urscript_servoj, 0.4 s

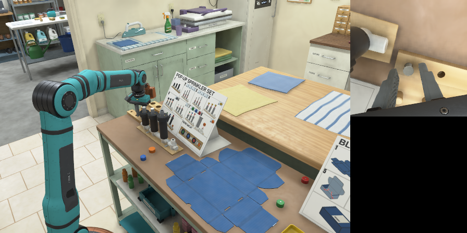R joints -7 9 99 0 72 1, 735 84 49, 0 0 -100, -11 99 0, 33. Base. Camera -327 -784 793, 74 45 -49, 50 -87 -4
servoj([-0.1251, 0.1598, 1.7212, -0.0030, 1.2541, 0.0173])
rq_move(179)
set_base([0.000, 0.000, 0.0000])

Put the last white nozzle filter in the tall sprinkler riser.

servoj([-0.1249, 0.1612, 1.7254, -0.0033, 1.2492, 0.0173])
rq_move(230)
set_base([0.000, 0.000, 0.0002])
